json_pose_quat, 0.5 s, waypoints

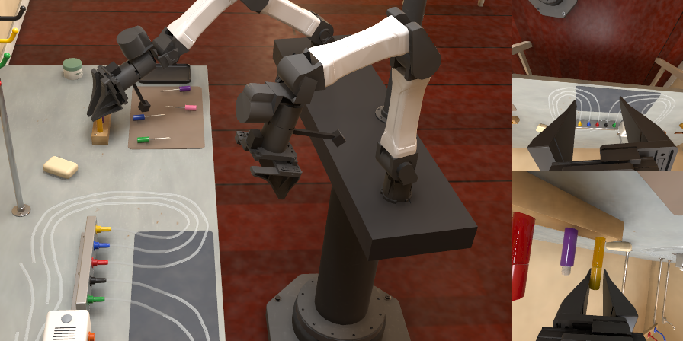R 706 -105 81, 85 36 -38, -41 91 -4, 21. L 361 360 198, 28 2 -96, -8 100 0, 75. Camera 712 1489 1163, -21 -76 -62, -97 22 5
{"right": {"position": [0.706, -0.105, 0.081], "rotation": [0.550, -0.183, 0.809, 0.101], "gripper": 0.021}, "left": {"position": [0.361, 0.360, 0.198], "rotation": [0.140, -0.042, 0.989, 0.006], "gripper": 0.075}}

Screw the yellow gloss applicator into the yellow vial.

{"right": {"position": [0.689, -0.114, 0.084], "rotation": [0.553, -0.198, 0.801, 0.118], "gripper": 0.020}}
